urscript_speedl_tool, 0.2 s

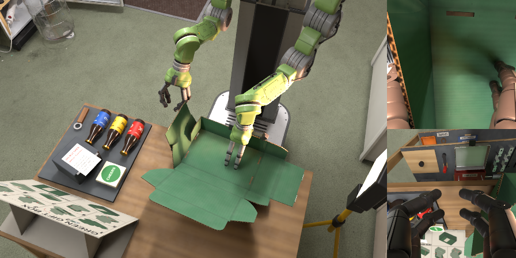R -84 1057 827, -22 90 -37, 91 6 -40, 26, tips 19 -23 146, 18 19 145, -18 21 146, -18 -20 145. L 162 1140 679, -2 100 -5, -41 -6 -91, 126, tips 18 74 146, 18 -74 146, -18 -74 147, -18 74 146. Base. Camera 1910, 0 83 56, 100 1 0

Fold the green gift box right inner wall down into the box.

speedl(in_tool([-0.092, 0.110, -0.034, -0.73, 0.30, -0.60]), a=5) # right
rq_move(191) # right
set_thumb([0.000, 0.012, 0.002]) # right
set_index([0.000, -0.011, 0.002]) # right
set_middle([0.000, 0.015, 0.003]) # right
set_ring([0.000, 0.005, 0.002]) # right
speedl(in_tool([0.000, 0.000, 0.000, 0.00, 0.00, 0.00]), a=5) # left
rq_move(18) # left
set_thumb([0.005, -0.003, 0.002]) # left
set_index([0.000, 0.000, 0.000]) # left
set_middle([0.000, 0.000, 0.000]) # left
set_ring([0.000, 0.000, 0.000]) # left
set_base([0.000, 0.000, 0.00])
